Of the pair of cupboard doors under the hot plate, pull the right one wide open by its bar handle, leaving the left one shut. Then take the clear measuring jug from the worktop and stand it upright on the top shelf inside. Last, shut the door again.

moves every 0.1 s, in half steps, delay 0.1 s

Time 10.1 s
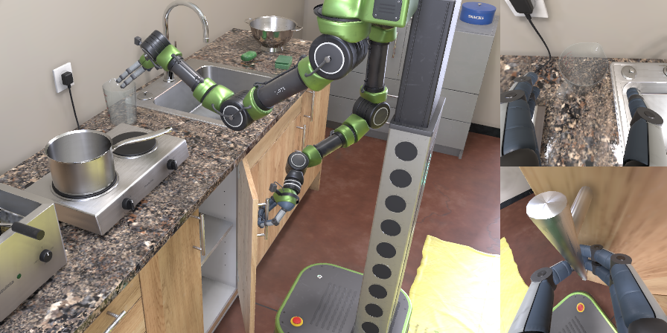C533 R515777598433563460449500586000t500498641i512499642m488500643e612711678 L399684685439571536550500586126t500575645i512426647m488426647e492679609

R580498533501490496500
R559498527
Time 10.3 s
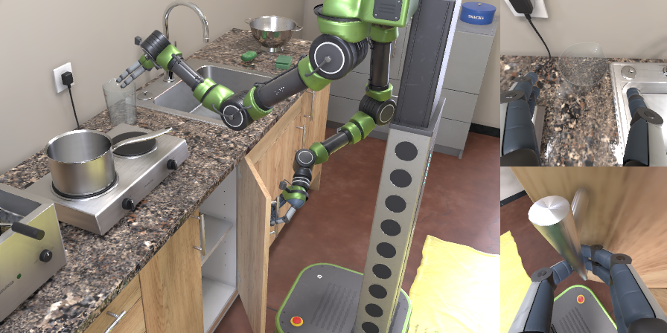C533 R521777600434563459447500585000t500498641i512499642m488500643e617710681 L399684685439571536550500586126t500575645i512426647m488426647e492679609

R542498519t500521486
R526500510500498500500
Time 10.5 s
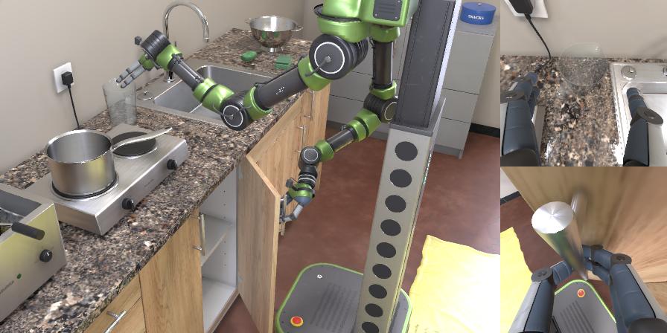C533 R526777602436564458446501584000t500499641i512499642m488500643e620709683 L399684685439571535550500587126t500575645i512426647m488426647e492679609

hold
hold
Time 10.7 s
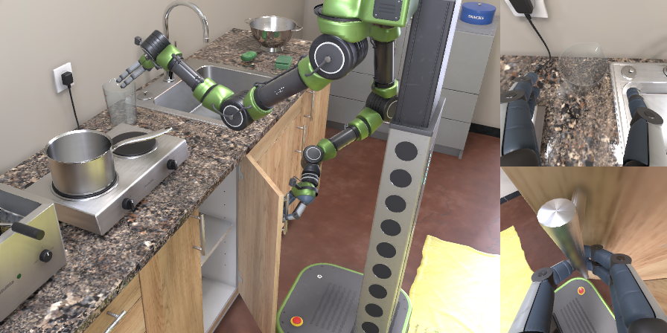C533 R526776602435563458445501584000t500499641i512499642m488501644e620709684 L399685685439571535550500587126t500575645i512426647m488426647e492679609

hold
hold
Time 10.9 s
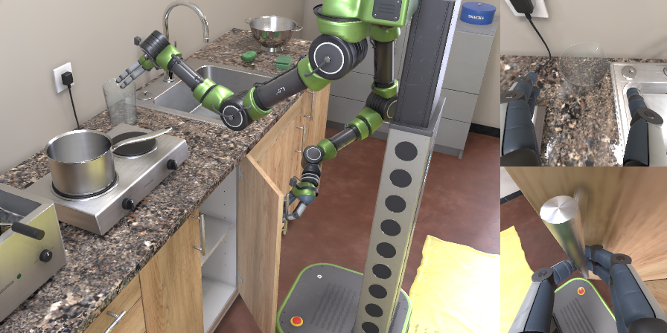C533 R526776602435563457445500584000t500499640i512499642m488501644e620709684 L398684685439571535550500587126t500575645i512426647m488426647e492679609

hold
Lt500505498i500495498m500495498
Lt500514493i500486493m500486493
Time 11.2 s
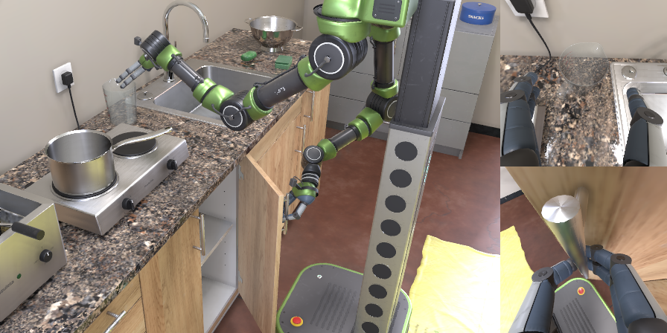C533 R526776602435563457445500584000t500499640i512499642m488501644e620709684 L399684685439571535550500587126t500576645i512425646m488425646e492679608

Lt500522486i500478487m500478487
Lt500522484i500477485m500477485
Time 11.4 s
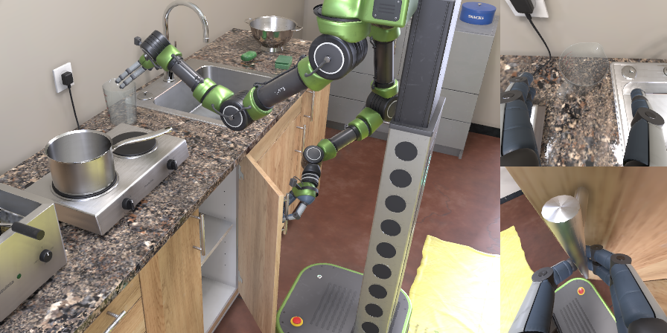C533 R526776602435563457445500584000t500499640i512499642m488501644e620709684 L399685685439571535550500587126t500592636i512409638m488409638e492679608

Lt500515488i500484488m500484488
hold
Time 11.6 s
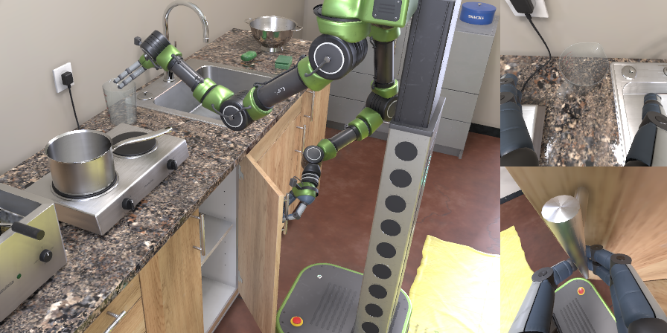C533 R526776602435563457445500584000t500499640i512499642m488501644e620709684 L399685685439571535550500587126t500601629i512400631m488400631e492679608

hold
Rt500519486i500486492
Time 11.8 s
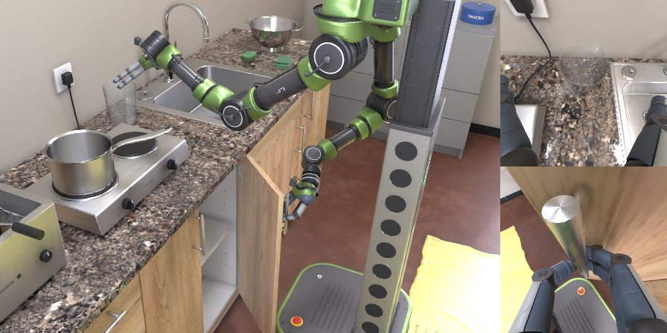C533 R526776602435563457445500584000t500499640i512499642m488501644e620709684 L399685685439571535550500587126t500603627i512398629m488398629e492679609

L501500503t500495503i500505503m500505503
L494510506
L483522514i500505503m500505503
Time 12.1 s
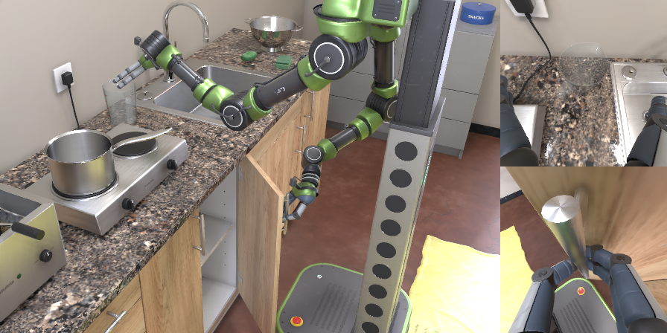C533 R526776602435563457445500584000t500499640i512499642m488501644e620709684 L398685685439571535550500587126t500600629i512401631m488401631e492679609

Rt500520487 L474534517500502500500t500495503i500505502m500505502
Ri500485492 L469538520t500495504i500505503m500505503
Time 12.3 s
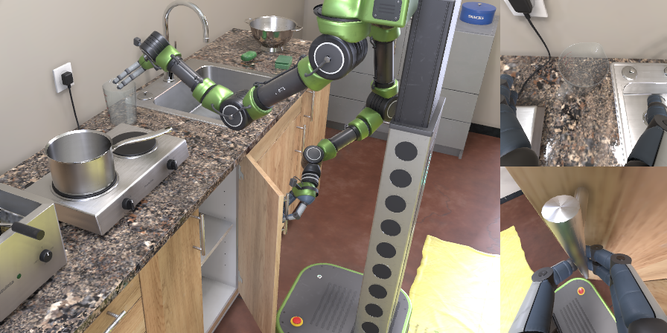C533 R526776602435563457445500584000t500499640i512499642m488501644e620709684 L396687687439571536550500586126t500597631i512405633m488405633e491677609

Ri500485491 L467540519t500495504i500505503m500505503
L469540520t500495503i500505504m500505504
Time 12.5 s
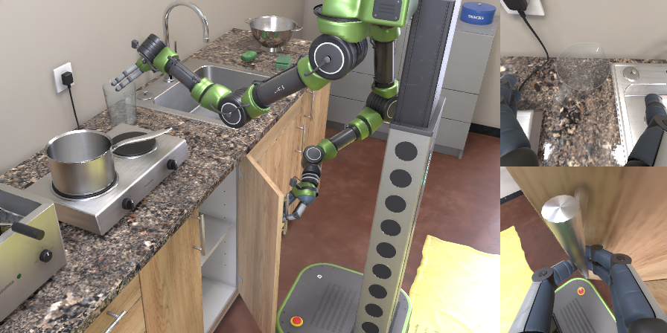C533 R526776602435563457445500584000t500499641i512499642m488501644e621709684 L394690688439571536551500586126t500594633i512407634m488407634e490675610

Rt500521486m500482489 L468538522t500496502i500504503m500504503
L468540522t500494504i500506504m500506504
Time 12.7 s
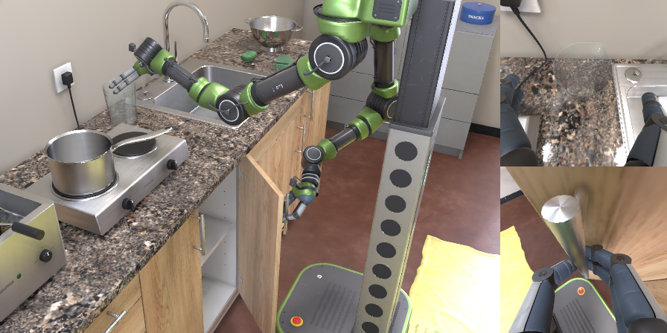C533 R526776602435563457445500584000t500499641i512498642m488501644e621709684 L391693689439571536551500586126t500591635i512410636m488410636e488673611

L466538521t500496503i500506504m500506504
L468540522t500497503i500506504m500506504
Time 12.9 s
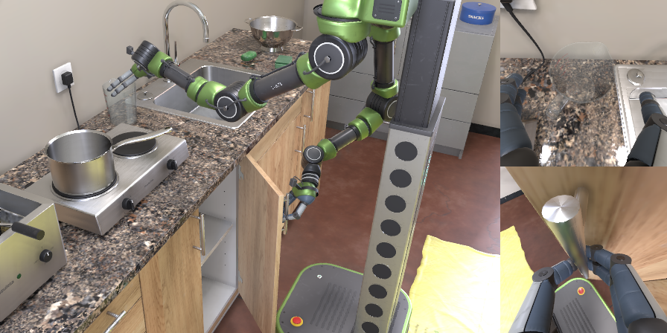C533 R526776602435563457445500584000t500500641i512498642m488501644e621709684 L389696691439571536551500586126t500588637i512413638m488413638e486670612

L469536520t500496503i500505504m500505504
L472534516t500495503i500505503m500505503
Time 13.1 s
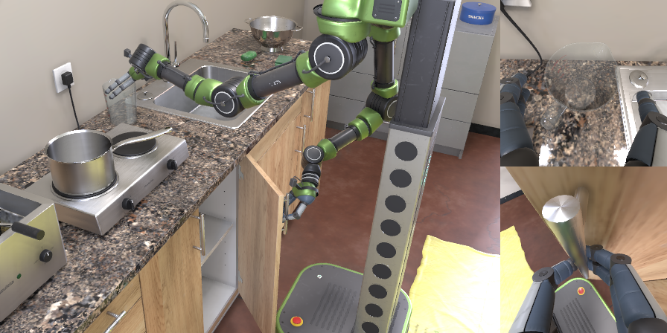C533 R526776602435563457445500584000t500500641i512498642m488501644e621709684 L386699693439571536551500586126t500586639i512416641m488416641e484666613

L476530516t500494503i500506503m500506503
L482524511t500495503i500506504m500506504
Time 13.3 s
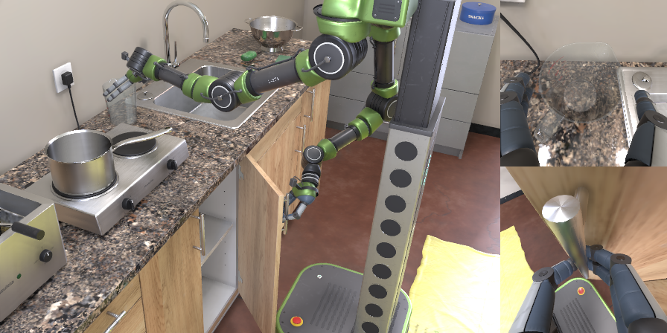C533 R526776602435563457445500584000t500500641i512498642m488501644e621709684 L383702694439571536551500586126t500583641i512419643m488419643e482662614

L489514507
L497506503t500497502i500505503m500505503
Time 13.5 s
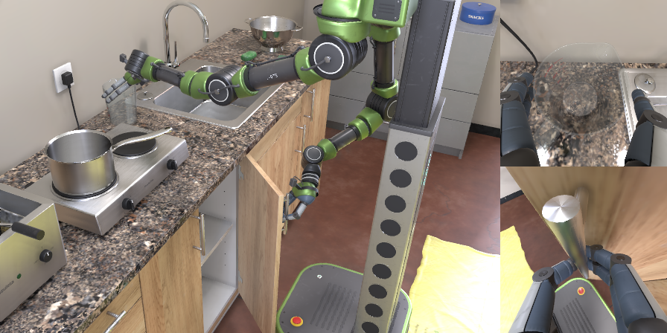C533 R526776602435563457445500584000t500500641i512498642m488501644e621709684 L381705695439571536551500586126t500580643i512423645m488423645e480658615

Lt500496502i500508501m500508501
Lt500496503i500503501
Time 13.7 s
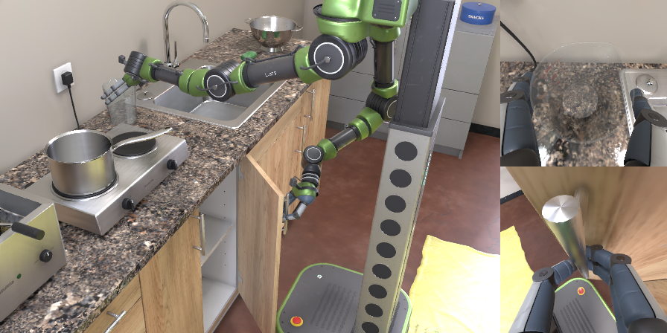C533 R526776602435563457445500584000t500500641i512498642m488501644e621709684 L381705696439571536551500586126t500578644i512426647m488427647e480657615

Lt500496502m500504500
Lt500495501m500504500
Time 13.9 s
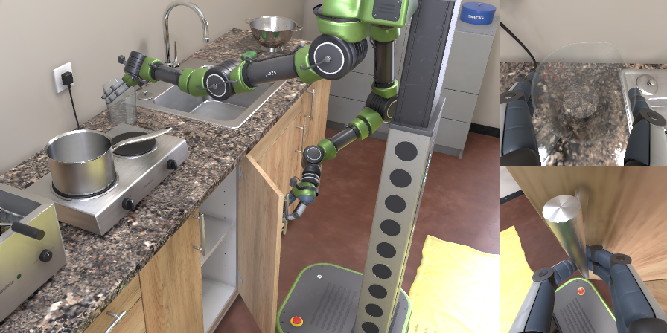C533 R526776602435563457445500584000t500500641i512498642m488501644e621709684 L381705696439571536551500586126t500576645i512427647m488431647e480657615

Lt500500499m500505500
Lt500502499
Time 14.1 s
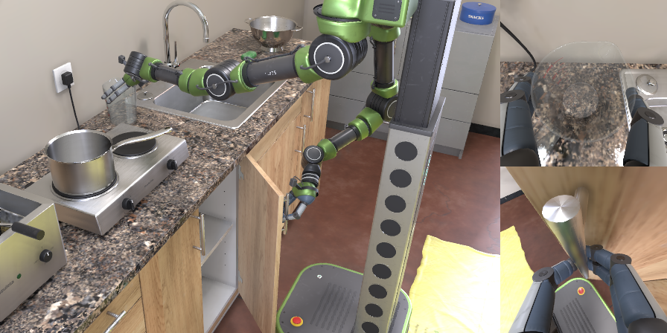C533 R526776602435563457445500584000t500500641i512498642m488501644e621709684 L381705696439571536551500586126t500574645i512426647m488435647e480657616

Lm500504500
Lm500504500
Lm500504500
Lm500504500
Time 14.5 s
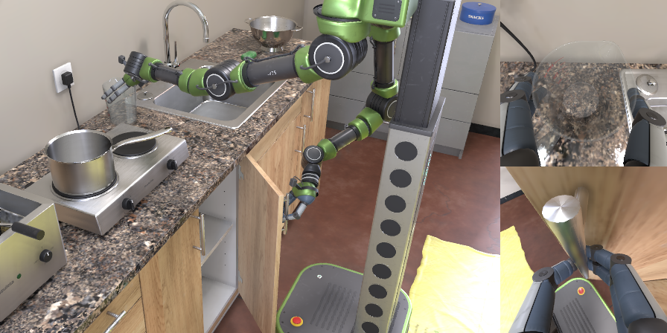C533 R526776602435563457445500584000t500500641i512498642m488501644e621709684 L381705696439571536551500586126t500576645i512426647m488438647e480657615

Lt500494502i500503501m500502500
Lt500489504i500507502m500505501
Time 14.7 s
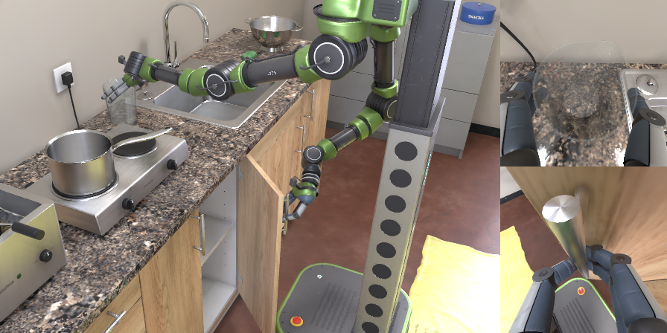C533 R526776602435563457445500584000t500500641i512498642m488501644e621709684 L381705696439571536551500586125t500575645i512427647m488439647e480657615

Lt500484505i500511503m500509502
Lm500512502
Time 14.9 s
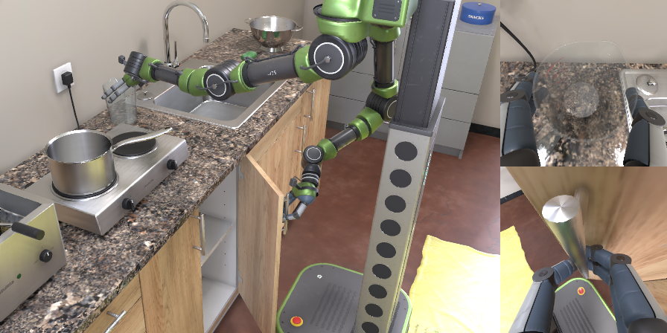C533 R526776602435563457445500584000t500500641i512498642m488501644e621709684 L381705696439571536551500586119t500571647i512430648m488439647e480657616

Lt500489503i500509503m500515502
Li500508502
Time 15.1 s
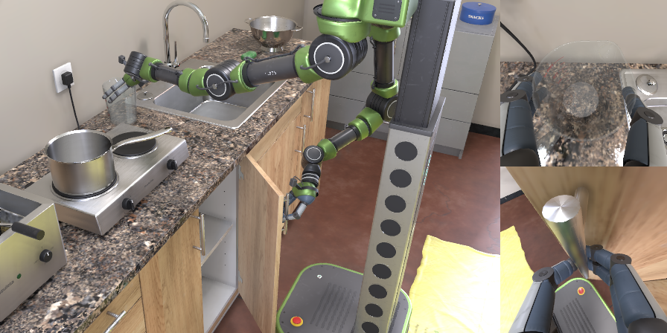C533 R526776602435563457445500584000t500500641i512498642m488501644e621709684 L381705696439571536551500586115t500569647i512433648m488439647e480657616

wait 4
L507496498
L507494498
hold
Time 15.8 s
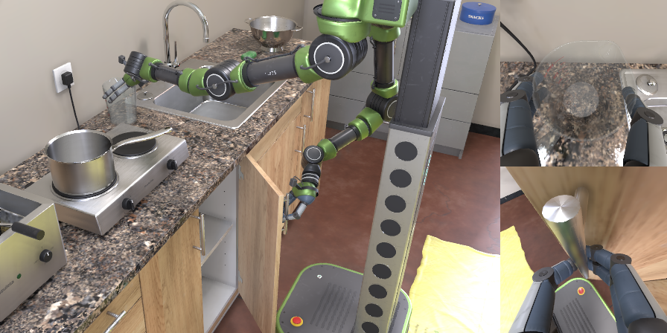C533 R526776602435563457445500584000t500500641i512498642m488501644e620709684 L381705696439571536551500586115t500569647i512433648m488439647e480658615

hold
hold
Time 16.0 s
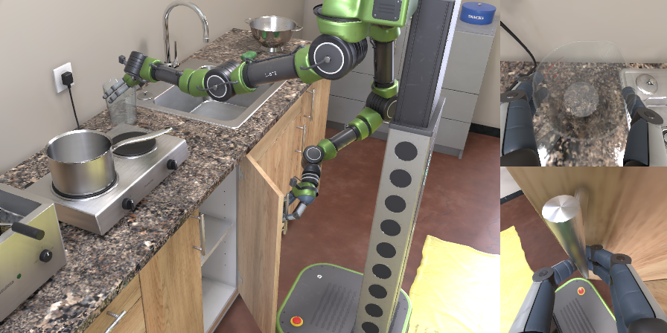C533 R526776602435563457445500584000t500500641i512498642m488501644e621709684 L381705695439571536551500586115t500569647i512433648m488439647e480658615

L509482499
L511466497
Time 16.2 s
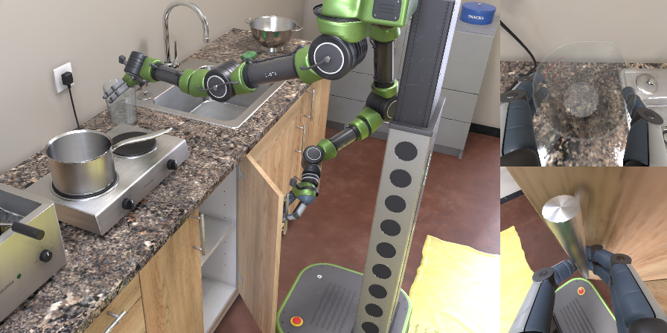C533 R526776602435563457445500584000t500500641i512498642m488501644e621709684 L381705695439571536551500586115t500569647i512433648m488439647e481658615

L521450494
L529442488
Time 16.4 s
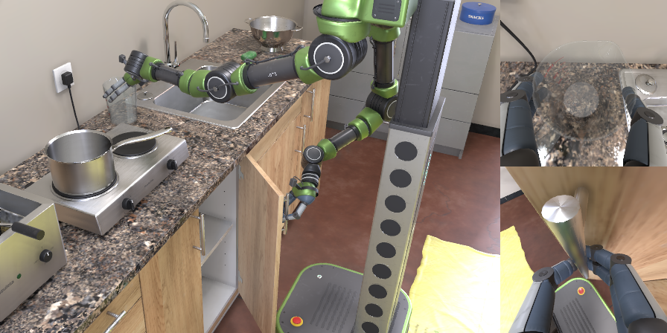C533 R526776602435563457445500584000t500500641i512498642m488501644e621709684 L382702695439571536551500586115t500569647i512433648m488439647e481661615

L539444483t500491502m500515501
L542450479
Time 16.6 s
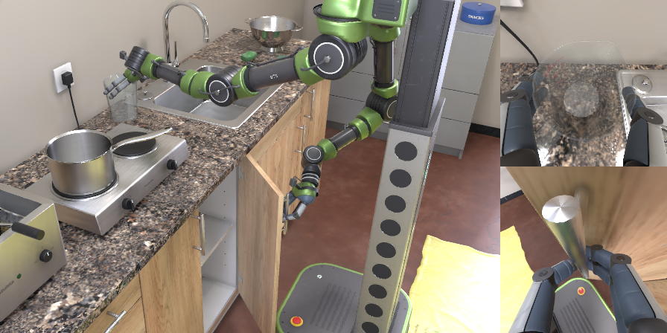C533 R526776602435563457445500584000t500500641i512498642m488501644e621709684 L384698694439571536551500586115t500569647i512433648m488439647e483665614

L536466486
L524480491
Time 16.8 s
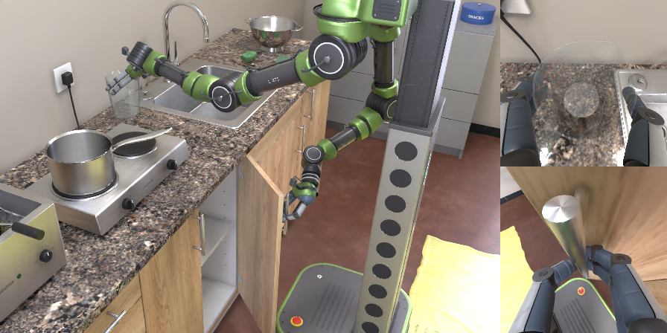C533 R526776602435563457445500584000t500500641i512498642m488501644e621709684 L387694693439571536551500586115t500569646i512434648m488440647e485669613

hold
hold
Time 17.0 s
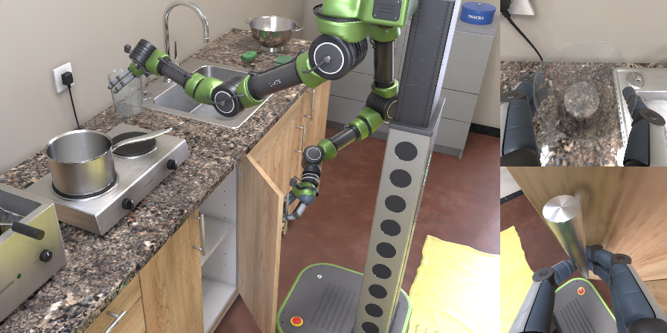C533 R526776602435563457445500584000t500500641i512498642m488501644e621709684 L388694692439571536551500586115t500569646i512434648m488440647e486670612

hold
hold
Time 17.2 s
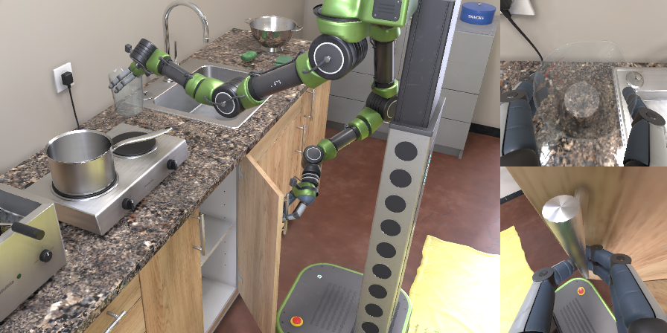C533 R526776602435563457445500584000t500500641i512498642m488501644e621709684 L389694692439571536551500586115t500569646i512434648m488440647e486670612

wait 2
L502496501
L501496503
hold
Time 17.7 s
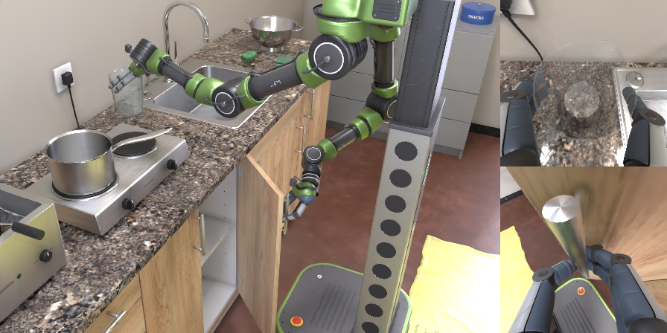C533 R526776602435563457445500584000t500500641i512498642m488501644e621709684 L388694692439571536551500586115t500569646i512434648m488440647e486670612

hold
hold
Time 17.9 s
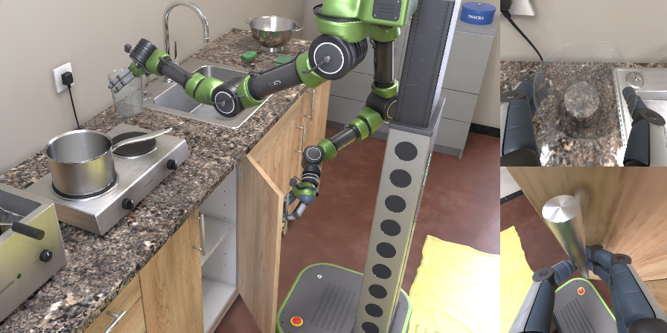C533 R526776602435563457445500584000t500500641i512498642m488501644e621709684 L388694692439571536551500586115t500569646i512434648m488440647e486669612

L531498487500502500500
L563500471500504500500
L598502453500506500500
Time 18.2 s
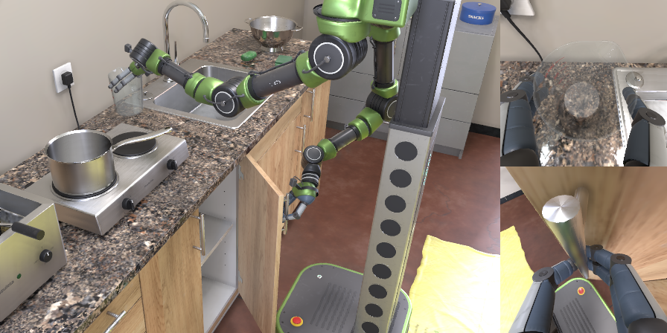C533 R526776602435563457445500584000t500500641i512498642m488501644e621709684 L390693692439571536551500586115t500569646i512434648m488440647e488673611

L623502442500508500500
L635504435500508500500
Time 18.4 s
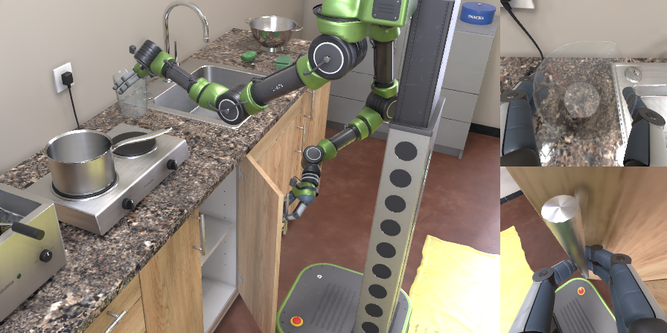C533 R526776602435563457445500584000t500500641i512498642m488501644e621709684 L397694688440571537553500585115t500569646i512434648m488440647e494681608

L642504433500508500500
L645504432498510499500
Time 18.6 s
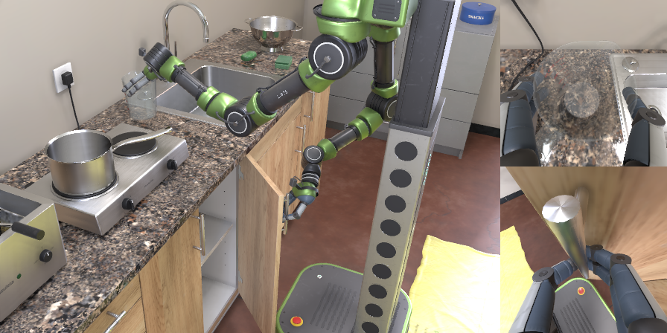C533 R526776602435563457445500584000t500500641i512498642m488501644e621709684 L409694682441571539555500584115t500569646i512434648m488440647e501689604

L647502432498510499500
L645500430498510499500
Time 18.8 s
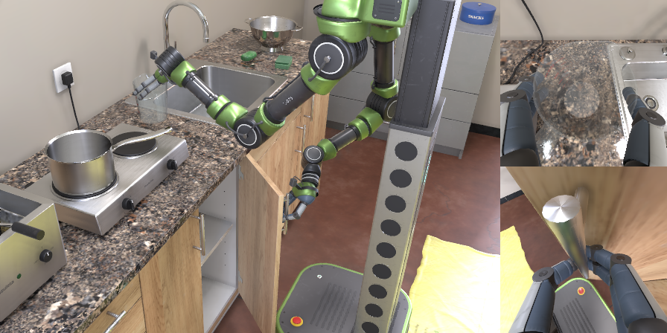C533 R526776602435563457445500584000t500500641i512498642m488501644e621709684 L417695678442571540556500583115t500569646i512434648m488440647e508695599

L646500428500510500500t500492503i500505502m500515502
L645498425500510500500
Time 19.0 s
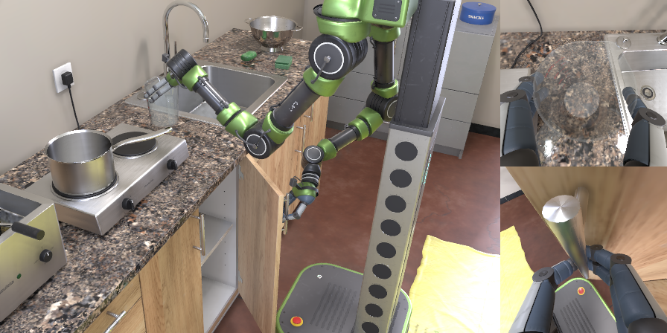C533 R526776602435563457445500584000t500500641i512498642m488501644e621709684 L428695673443571541558500581115t500569646i512434648m488440647e515700595

L643498423500510500500
L638496419500510500500
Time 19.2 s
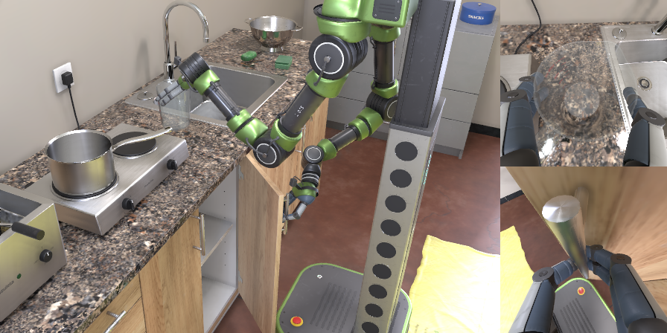C533 R526776602435563457445500584000t500500641i512498642m488501644e620709684 L439695667443570543560500580116t500570646i512434649m488441647e522705590

L633496414498510499500
L628496405499510497500
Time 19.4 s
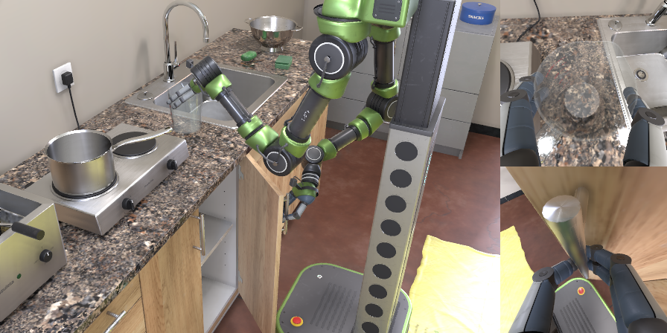C533 R526776602435563457445500584000t500500641i512498642m488501644e620709684 L449695661444570544562500578116t500570646i512433649m488441647e530708585

L620496397499510497500
L607498384501508496500
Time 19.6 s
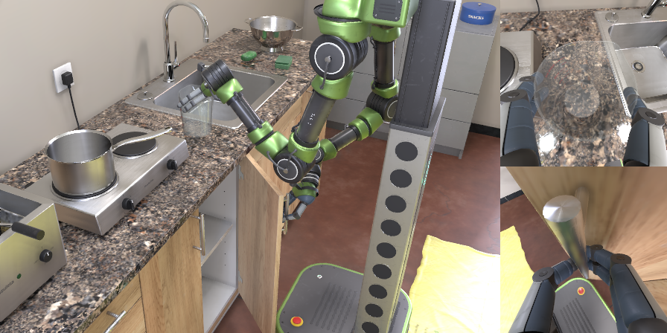C533 R526776602435563457445500584000t500500641i512498642m488501644e620709684 L461695651446571546565500576116t500570646i512434649m488441647e537710580

L593498374501506496500
L567502364502502494500
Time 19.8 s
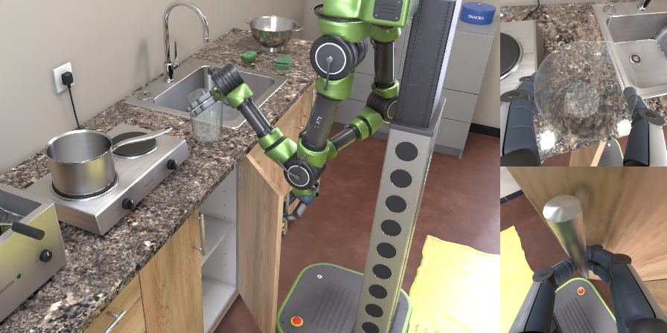C533 R526776602435563457445500584000t500500641i512498642m488501644e621709684 L466695645447571547566499575116t500570646i512434649m488441647e545711575

L540506356502498494500
L511510350505490497500
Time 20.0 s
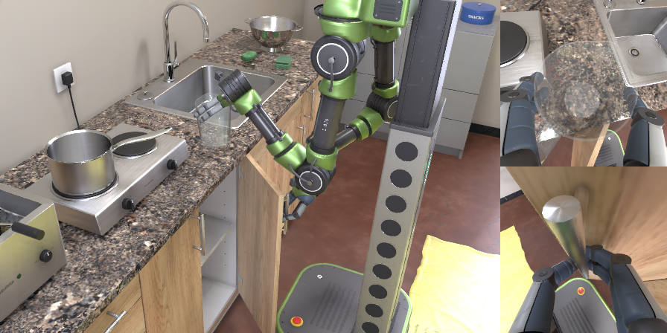C533 R526776602435563457445500584000t500500641i512498642m488501644e620709684 L471695634449571548567498575116t500570646i512434649m488441647e551712572

L488510350506482500500
L475508350510472503500
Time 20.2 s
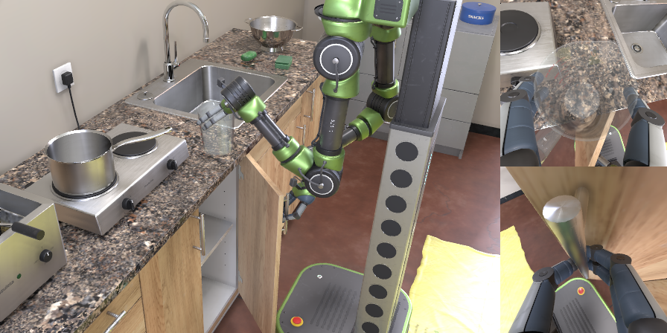C533 R526776602435563457445500584000t500500641i512498642m488501644e621709684 L472696623448571548565496576116t500570646i512434649m488441647e555712571

L471506349511466505500
L482506348512462510500
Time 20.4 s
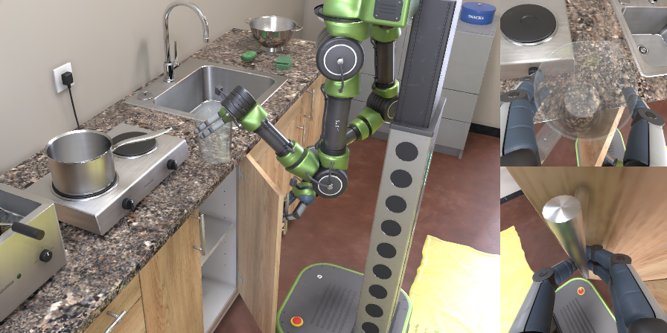C533 R526776602435563457445500584000t500500641i512498642m488501644e621709684 L469696612445569546560494580116t500570646i512434649m488441647e558712571

L495506346513460512500
L504506346510456514500
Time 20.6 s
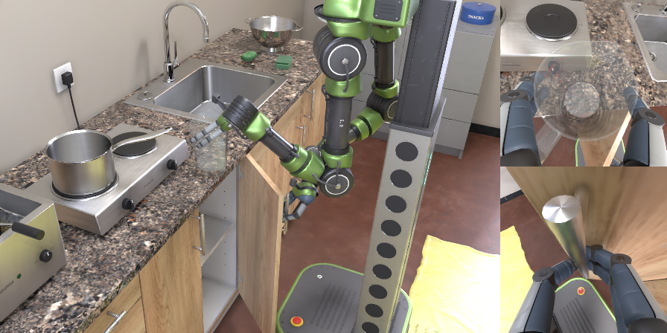C533 R526776602435563457445500584000t500500641i512498642m488501644e621709684 L467697600439567543552493585116t500570646i512433649m488441647e562711573

L506506347509454513500
L499504349502450507500
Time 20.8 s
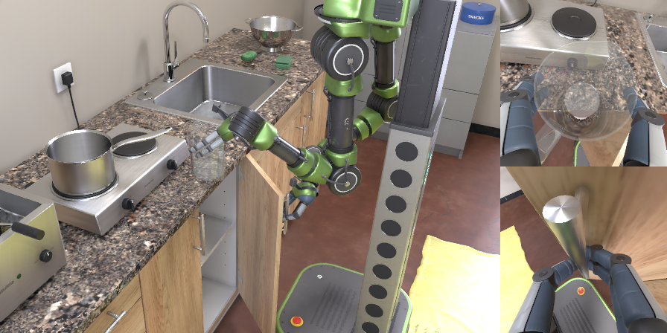C533 R526776602435563457445500584000t500500641i512498642m488501644e621709684 L467697588432563538543491590116t500570646i512433649m488441647e566711576

L492502351497448501500
L489500354494448494500
